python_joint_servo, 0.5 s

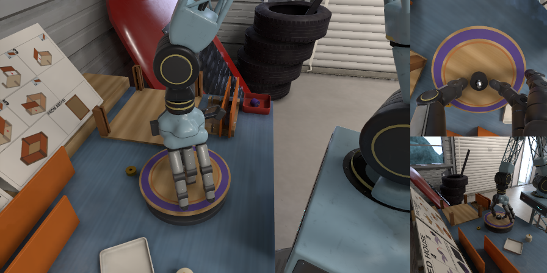R joints 15 18 31 139 -21 27 -107, 464 95 905, 0 0 -100, -76 65 0, 46, tips 0 -36 176, 30 104 172, 0 34 178, -30 104 171. Torso joints 473. Camera 188 466 1383, 39 -67 -64, -86 -51 0
arm.servo_j([0.257, 0.319, 0.536, 2.424, -0.358, 0.465, -1.860])
arm.gripper.move(0.046)
arm.move_thumb(0.000, -0.036, 0.176)
arm.move_index(0.030, 0.104, 0.172)
arm.move_middle(0.000, 0.034, 0.178)
arm.move_ring(-0.030, 0.104, 0.171)
torso.move(0.473)

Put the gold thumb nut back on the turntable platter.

arm.servo_j([0.280, 0.292, 0.561, 2.310, -0.274, 0.596, -1.835])
arm.gripper.move(0.049)
arm.move_thumb(0.000, -0.037, 0.176)
arm.move_index(0.030, 0.123, 0.158)
arm.move_middle(0.000, 0.035, 0.178)
arm.move_ring(-0.030, 0.124, 0.157)
